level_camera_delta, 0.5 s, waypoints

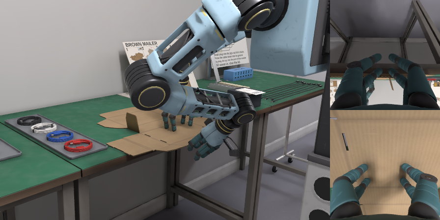R 63 409 1257, 2 100 -1, -71 0 -71, 70, tips 18 -44 131, 19 43 131, -19 43 131, -19 -43 131. L 116 428 1047, -46 77 45, -70 0 -72, 14, tips 18 15 131, 19 -15 131, -19 -14 130, -19 16 131. Base. Camera 426, 1 27 96, 100 -3 0

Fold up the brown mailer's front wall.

R501508500498499499501t500500500i500501500m500501501r500500501 L455447545500500500501t500500500i500500500m500497502r500499499 B500500499
